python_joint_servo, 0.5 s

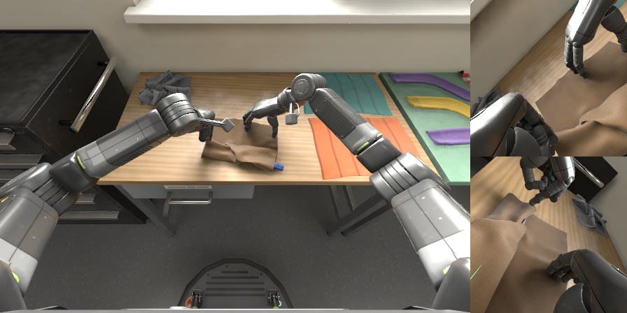R joints 58 23 -51 69 75 -67 -41, 574 -87 795, 0 1 -100, 35 94 1, 79, tips 15 -2 125, 21 93 126, 4 93 125, -12 94 122, -28 95 107. L joints 56 31 -62 105 31 -79 49, 518 83 827, 0 0 -100, -98 21 0, 0, tips 21 -44 80, 17 -47 124, 6 -44 74, -10 -40 66, -22 -39 60. Torso joints 261. Base. Head 0 52. Camera 101 0 1338, 56 0 -83, 0 -100 0
right.servo_j([1.012, 0.404, -0.889, 1.202, 1.310, -1.176, -0.718])
right.gripper.move(0.079)
right.move_thumb(0.015, -0.002, 0.125)
right.move_index(0.021, 0.093, 0.126)
right.move_middle(0.004, 0.093, 0.125)
right.move_ring(-0.012, 0.094, 0.122)
right.move_little(-0.028, 0.095, 0.107)
left.servo_j([0.969, 0.535, -1.079, 1.828, 0.547, -1.372, 0.863])
left.gripper.move(0.000)
left.move_thumb(0.021, -0.044, 0.080)
left.move_index(0.017, -0.047, 0.124)
left.move_middle(0.006, -0.044, 0.074)
left.move_ring(-0.010, -0.040, 0.066)
left.move_little(-0.022, -0.039, 0.060)
torso.move(0.261)
base.move(0.000, 0.000, 0.000)
head.move(0.000, 0.907)

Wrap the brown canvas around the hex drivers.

right.servo_j([1.012, 0.404, -0.889, 1.201, 1.310, -1.176, -0.719])
right.gripper.move(0.054)
right.move_thumb(0.015, 0.017, 0.126)
right.move_index(0.021, 0.086, 0.127)
right.move_middle(0.004, 0.087, 0.125)
right.move_ring(-0.012, 0.088, 0.122)
right.move_little(-0.028, 0.089, 0.109)
left.move_thumb(0.021, -0.044, 0.081)
left.move_index(0.017, -0.049, 0.124)
head.move(-0.002, 0.906)
